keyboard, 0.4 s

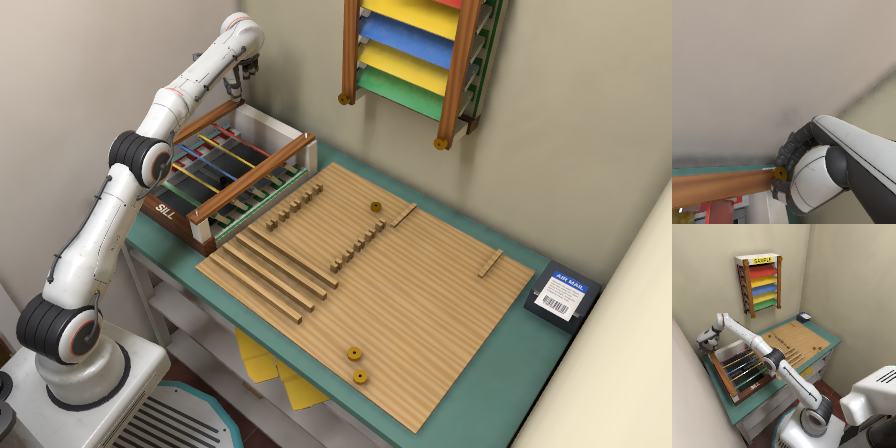R -274 884 1375, -2 100 6, -28 -7 96, 19, tips 22 48 175, 33 88 176, 9 88 176, -14 58 88, -30 56 80. Base. Camera 1034, 1 72 70, 100 -2 0

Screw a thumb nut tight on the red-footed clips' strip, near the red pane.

> a1 e12 j1 x16 thumb 0 1 -1 index 0 -2 0 middle -1 -2 0 ring 0 1 -6 little 0 2 -4
